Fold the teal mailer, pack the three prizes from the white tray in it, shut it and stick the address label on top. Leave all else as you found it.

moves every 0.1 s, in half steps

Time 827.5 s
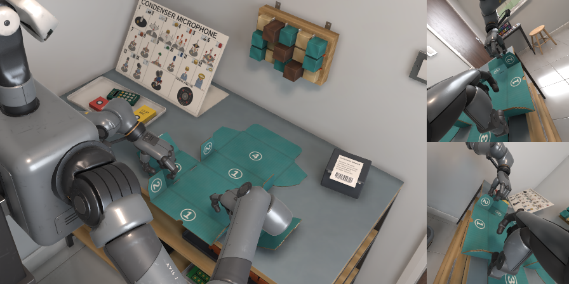C543 R524751445490597520452478585023t518520606i527575609m506544575r487540567e504701338 L481751480522597493408524532023t518480606i527425609m506456575r487460567e361720500

R469528537499538502500 L541530479500460503500
R474526538502538501500t500500501 L539540482500462503500t499503501
R473526532502538501500t500499501 L536532482500462500500t499503501
R475530526503538500500 L528534483501462498500
R481534521501538498500t500498500 L521536486501460498500t499503501
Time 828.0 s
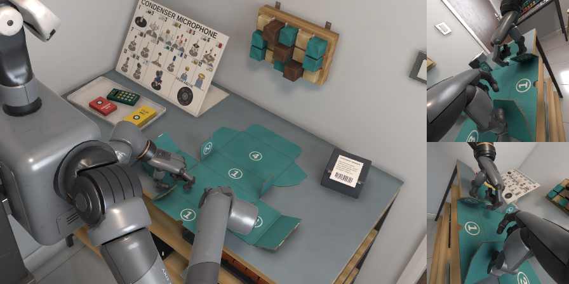C543 R517759454496598522485478596023t518520607i527575609m506544575r487540567e495708337 L491759476521598500402521498024t518480607i527425609m506456575r487460567e369732478

R488536516500538500500 L517538491501462498500
R493530512500534500500t500498500 L511532496501468498500
R498522506501526498500 L504522501501474498500t500502501e506502469
R500514503501518498500t500499501 L502514501500482500500e504500491
R500508503500512500500 L502510501500488500500
